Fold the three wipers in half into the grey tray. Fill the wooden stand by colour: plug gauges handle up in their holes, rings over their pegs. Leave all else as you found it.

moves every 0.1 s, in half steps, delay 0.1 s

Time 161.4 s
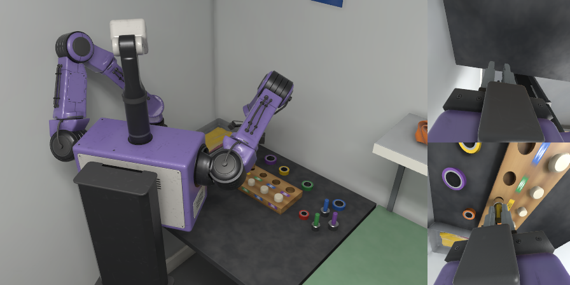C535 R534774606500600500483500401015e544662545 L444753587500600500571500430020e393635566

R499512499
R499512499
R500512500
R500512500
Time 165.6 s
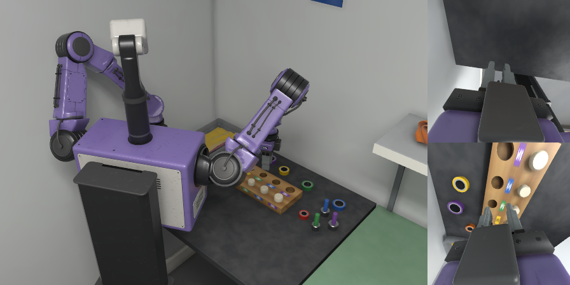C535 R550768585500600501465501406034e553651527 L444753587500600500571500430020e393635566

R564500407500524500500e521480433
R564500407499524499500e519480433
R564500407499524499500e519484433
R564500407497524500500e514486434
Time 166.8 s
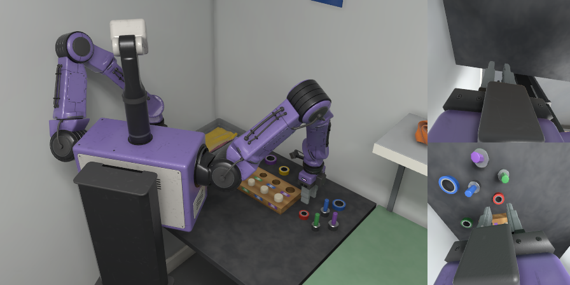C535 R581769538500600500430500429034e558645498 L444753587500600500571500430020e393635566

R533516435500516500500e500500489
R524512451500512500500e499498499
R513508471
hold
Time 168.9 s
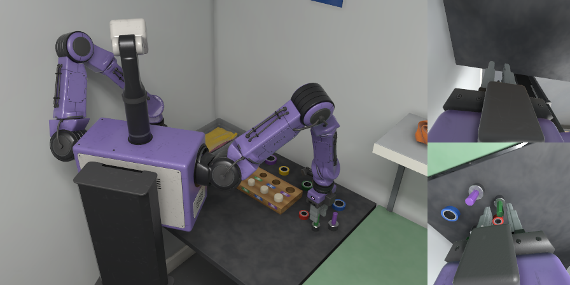C535 R586780529500600500424500435034e563650500 L444753587500600500571500430020e393634566

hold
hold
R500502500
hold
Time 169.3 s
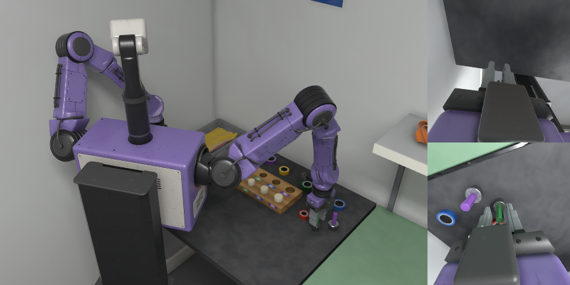C535 R586783529500600500424500435034e564651501 L444753587500600500571500430020e393635566

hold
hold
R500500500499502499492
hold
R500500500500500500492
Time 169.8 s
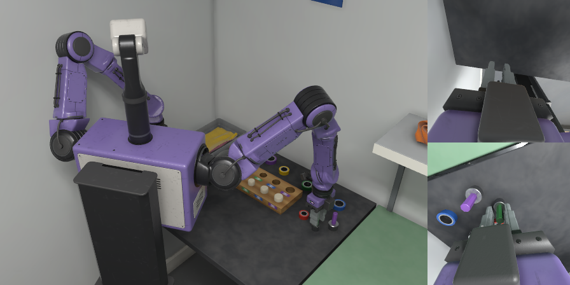C535 R586783529500600500424500435026e564651502 L444753587500600500571500430020e393635566

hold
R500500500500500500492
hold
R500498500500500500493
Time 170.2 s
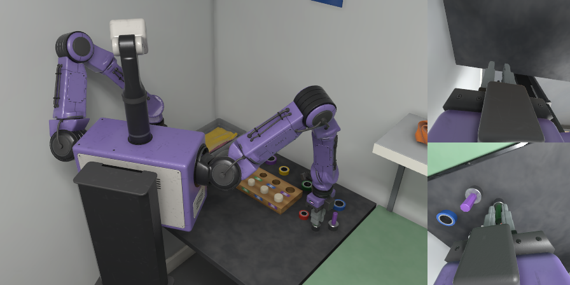C535 R586783529500600500424500435015e564651502 L444753586500600500571500430020e393635566

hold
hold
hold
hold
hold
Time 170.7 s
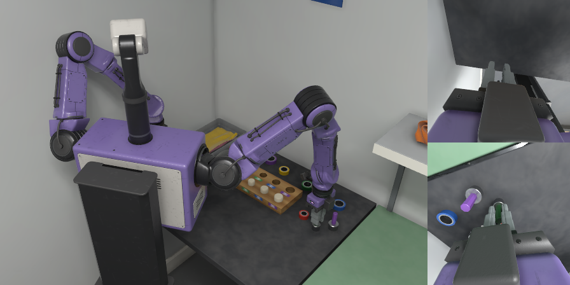C535 R586783529500600500424500435015e564651502 L444753587500600500571500430020e393635566

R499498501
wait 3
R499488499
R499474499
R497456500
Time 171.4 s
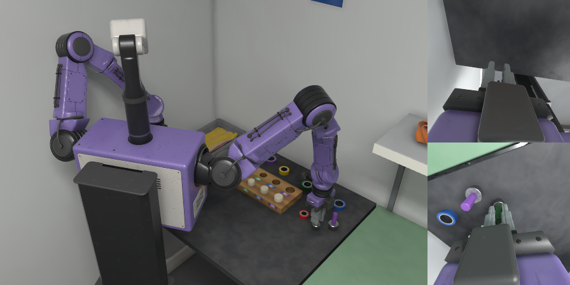C535 R586781529500600500424500435015e563650501 L444753587500600500571500430020e393635566

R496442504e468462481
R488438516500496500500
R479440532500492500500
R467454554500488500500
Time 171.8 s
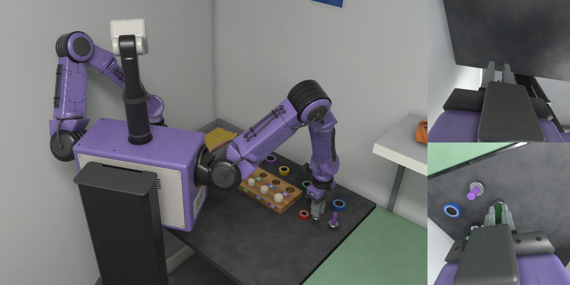C535 R584772531500600500425500434015e557644498 L444753586500600500571500430020e393635566

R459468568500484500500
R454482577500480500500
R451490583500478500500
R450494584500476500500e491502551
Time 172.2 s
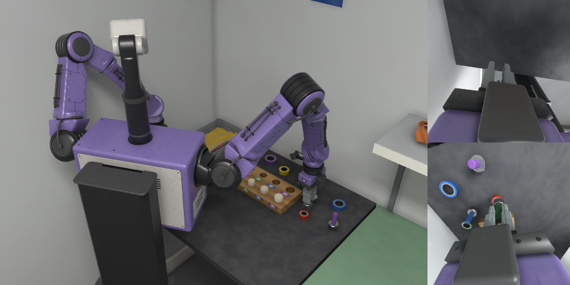C535 R577767543501600500433500426015e554642503 L444753587500600500571500430020e393635566

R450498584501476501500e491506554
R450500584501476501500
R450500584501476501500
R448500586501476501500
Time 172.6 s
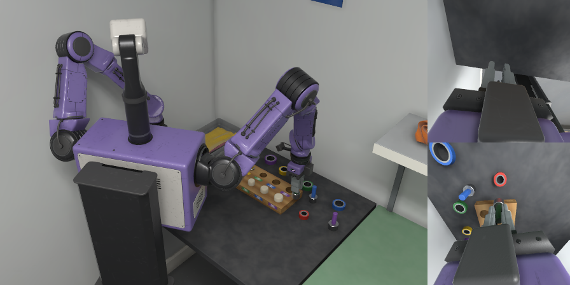C535 R569767557500600500444500417015e553643513 L444753587500600500571500430020e393634566

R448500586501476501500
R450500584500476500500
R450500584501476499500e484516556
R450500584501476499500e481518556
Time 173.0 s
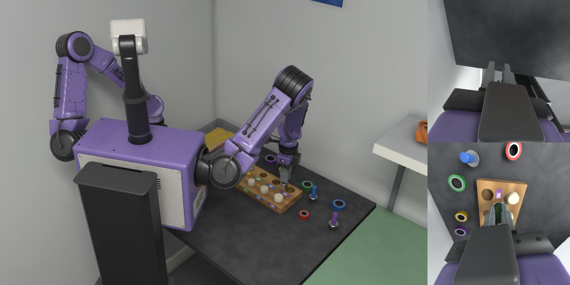C535 R560768571501600499456500410015e551646522 L444753587500600500571500430020e393634566

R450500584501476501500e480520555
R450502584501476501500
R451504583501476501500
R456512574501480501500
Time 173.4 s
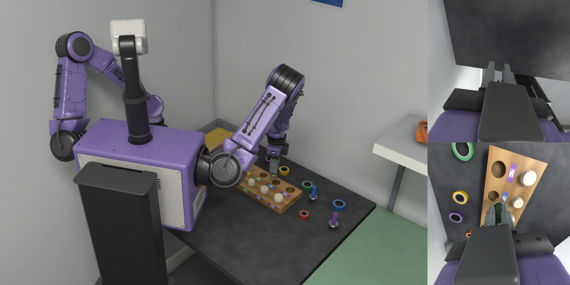C535 R551768585500600500469500405015e547649531 L444753587500600500571500430020e393635566

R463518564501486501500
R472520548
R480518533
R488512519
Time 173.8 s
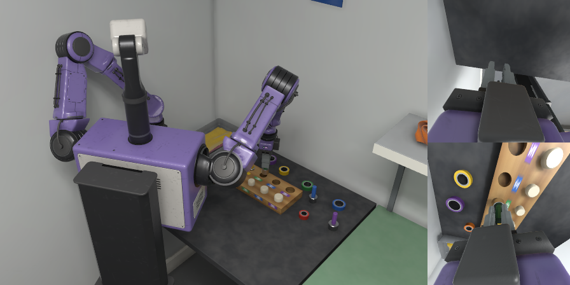C535 R546771595500600500475500403015e546654538 L444753587500600500571500430020e393635566

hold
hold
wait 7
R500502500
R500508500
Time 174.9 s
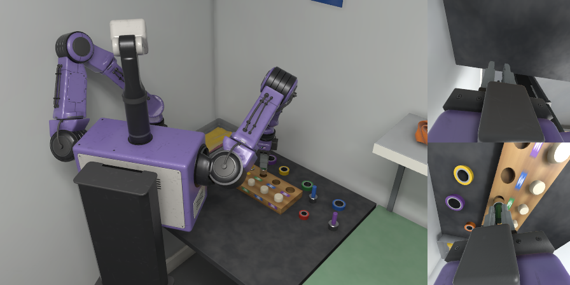C535 R545772596500600500475500403015e545655539 L444753587500600500571500430020e393635566

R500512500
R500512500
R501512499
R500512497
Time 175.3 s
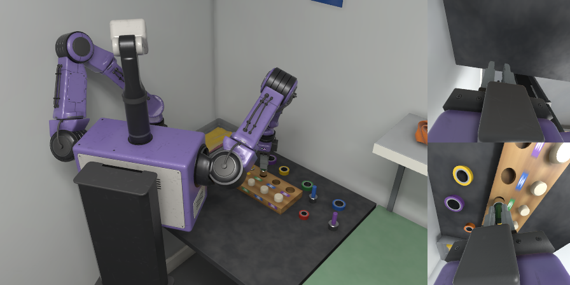C535 R546774596500600500475500403015e546657540 L444753587500600500571500430020e393635566

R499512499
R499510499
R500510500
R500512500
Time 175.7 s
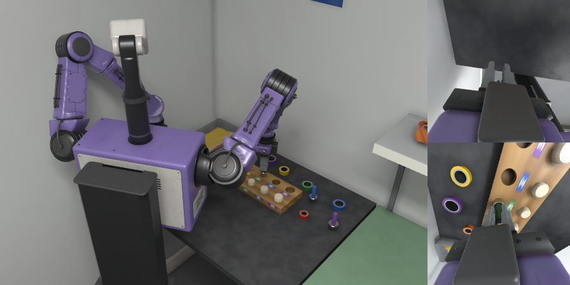C535 R545776596500600500475500403015e546658541 L444753587500600500571500430020e393635566

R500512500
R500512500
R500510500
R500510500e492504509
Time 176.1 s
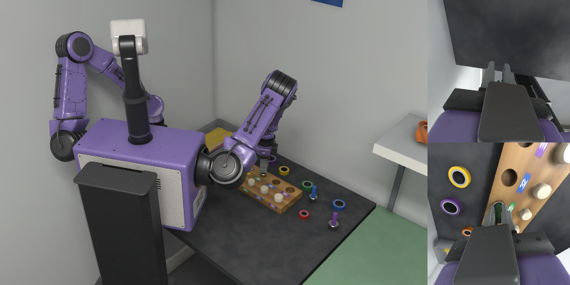C535 R546779596500600500475500403015e546659542 L444753587500600500571500430020e393635566

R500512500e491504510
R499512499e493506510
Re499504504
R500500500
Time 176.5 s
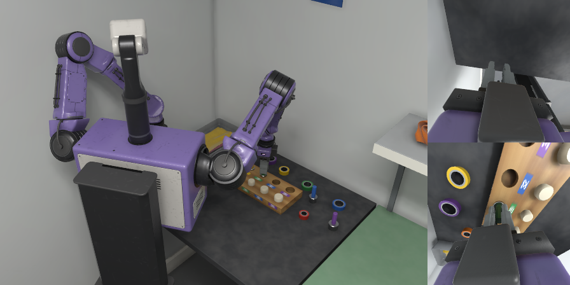C535 R546780596500600500475500403015e545660543 L444753586500600500571500430020e393635566

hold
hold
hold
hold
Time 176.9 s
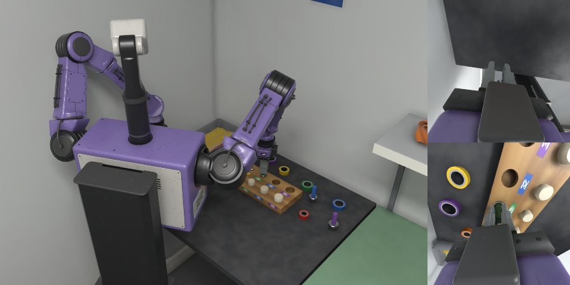C535 R546780596500600500475500403015e545660543 L444753587500600500571500430020e393635566

hold
R500500500500500500519
hold
hold
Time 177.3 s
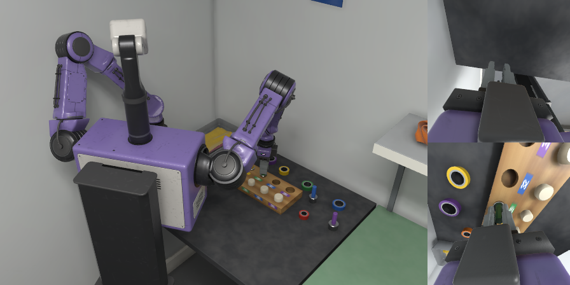C535 R546780596500600500475500403034e545660543 L444753587500600500571500430020e393635566

hold
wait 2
R500488500
R501474499
R504456496
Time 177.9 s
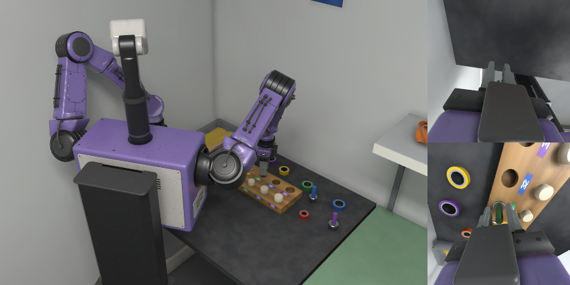C535 R546779596500600500475500403034e545659542 L444753587500600500571500430020e393635566

R509446490
R525446479499500499500
R543456469499502499500e514470458
R562472456499506499500e522478455
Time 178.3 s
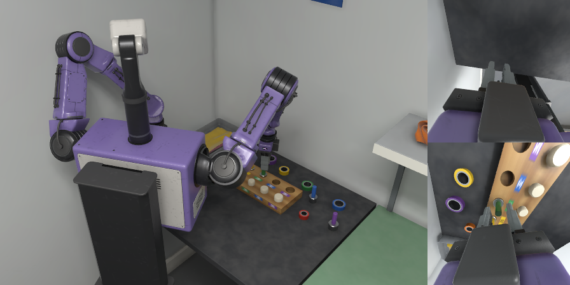C535 R548770594500600500475500403034e547653536 L444753587500600500571500430020e393635566

R576486447500508500500e531486452
R584496441500508500500e538494450
R587500439500508500500e539498449
R588500437500508500500e539502449
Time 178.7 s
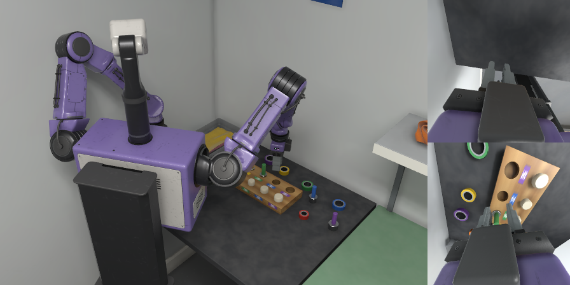C535 R561768585500600500471501404034e553651527 L444753587500600500571500430020e393635566

R588502437499508499500e536504449
R588504437499508499500e535508450
R587508439497508500500e534512455
R581512442500508500500e531514461
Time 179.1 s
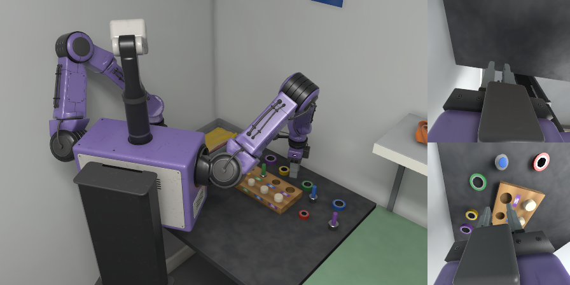C535 R576768575500600500466500406034e559652519 L444753587500600500571500430020e393635566

R570514448500506500500
R555514458500506500500
R540510469
R525506482
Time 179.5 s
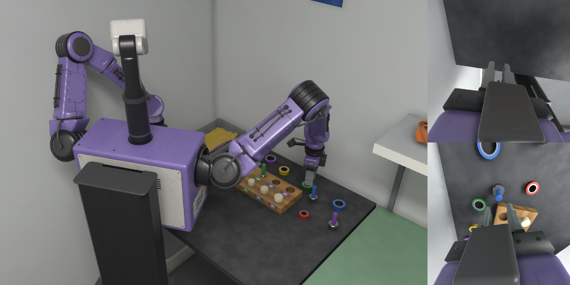C535 R587771566500600500463500407034e563655513 L444753587500600500571500430020e393635566

hold
hold
hold
hold
hold
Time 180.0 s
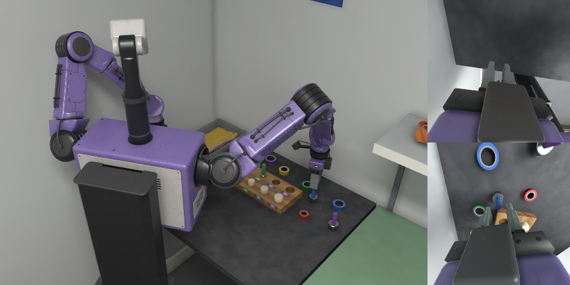C535 R589771565500600500462500407034e564655513 L444753587500600500571500430020e393635566

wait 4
R500506500
R500516500
R501528501
R504538501
R504542501
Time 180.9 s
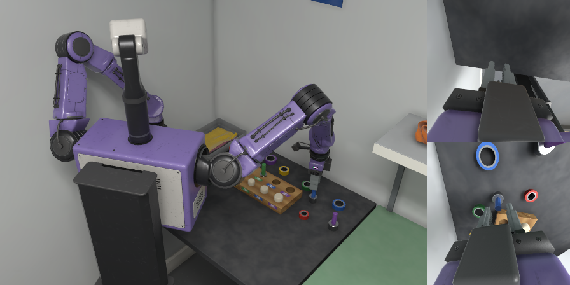C535 R589774565500600500462500407034e565658514 L444753587500600500571500430020e393635566

R503544500500502500500
R500538500e504520520
R500528500
R499516499
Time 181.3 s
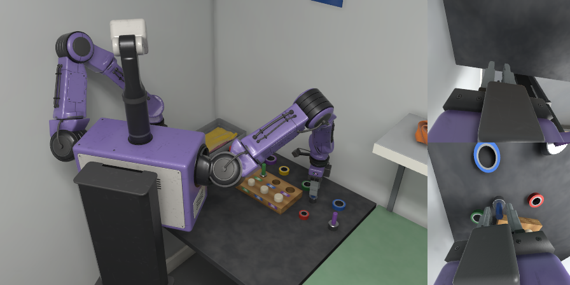C535 R590781565500600500461500408034e566662517 L444753587500600500571500430020e393635566

hold
hold
R500500500
hold
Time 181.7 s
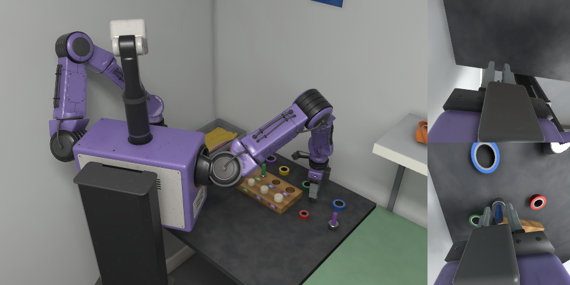C535 R590783565500600500461500408034e566662518 L444753587500600500571500430020e393635566

hold
hold
R500500500500500500492
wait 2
R500500500500500500492
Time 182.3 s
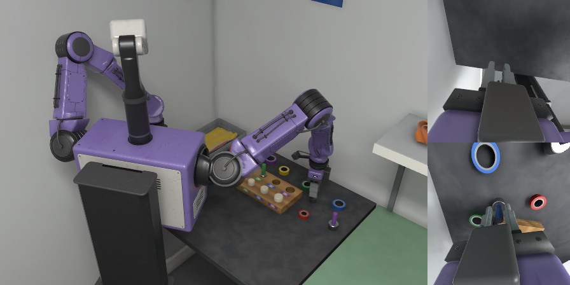C535 R590783565500600500461500408026e566662518 L444753587500600500571500430020e393635566

hold
R500500500500500500492
hold
R500500500500500500493
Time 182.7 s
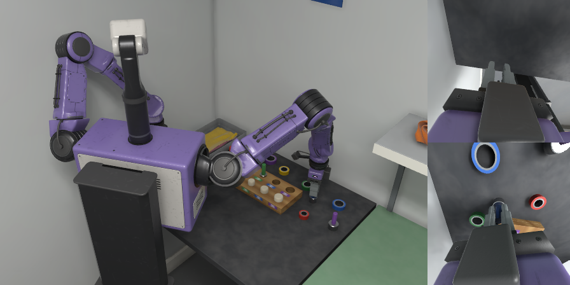C535 R590783565500600500461500408015e566662518 L444753587500600500571500430020e393635566

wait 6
R500490500
R500476500
R499456501
R492442503
R478440512500498500500
